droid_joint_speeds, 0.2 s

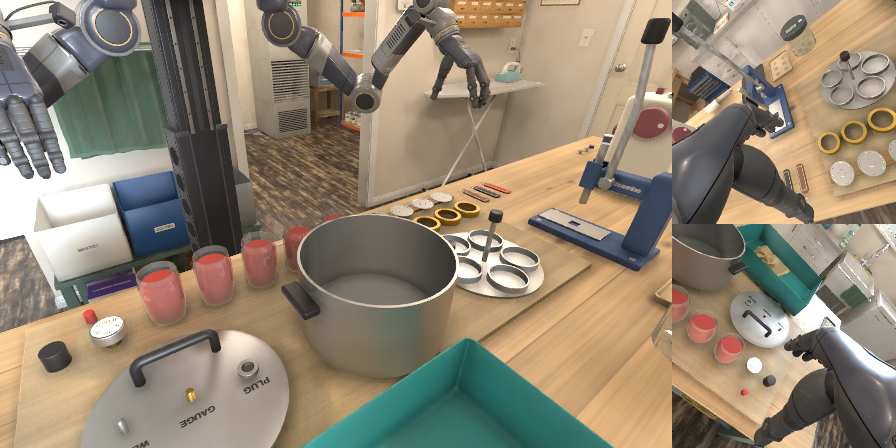R joints 92 60 -51 119 69 -100 7, 368 -392 280, 0 0 -100, 100 0 0, 96, tips 15 -12 123, 21 106 124, 4 106 125, -13 107 122, -28 104 102. L joints 54 57 -29 92 42 -102 -4, 517 405 279, 0 0 -100, -100 0 0, 96, tips 15 12 123, 21 -106 124, 4 -106 125, -13 -107 122, -28 -104 102. Torso joints 690. Base. Camera 1000 -409 450, -65 57 -50, 66 75 0

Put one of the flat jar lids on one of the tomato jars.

[0.04, -0.01, 0.02, 0.04, 0.03, -0.02, -0.01, 0.00, 0.000, 0.000, 0.000, 0.000, 0.000, 0.000, 0.000, 0.000, 0.000, 0.000, 0.000, 0.000, 0.000, 0.000, 0.000, 0.03, -0.01, 0.01, 0.05, 0.02, -0.03, 0.00, 0.00, 0.000, 0.000, 0.000, 0.000, 0.000, 0.000, 0.000, 0.000, 0.000, 0.000, 0.000, 0.000, 0.000, 0.000, 0.000, 0.000, 0.214, 0.011, -0.36]
